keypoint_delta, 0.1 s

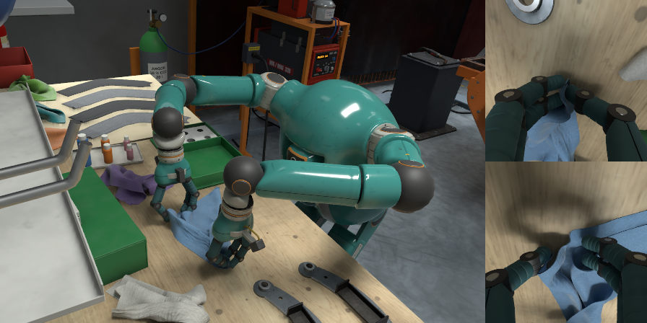R -118 630 800, 9 99 -11, 79 0 61, 35, tips 0 -26 145, 12 26 147, -12 26 146. L 10 620 634, -8 99 11, -79 0 -62, 0, tips 0 5 143, 12 -9 146, -12 -9 145. Base. Camera 654, 4 51 86, 100 -7 0

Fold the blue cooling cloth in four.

R500497500496501498503501503t500499500i500501500m500500500 Lt500492496i500507497m500506498
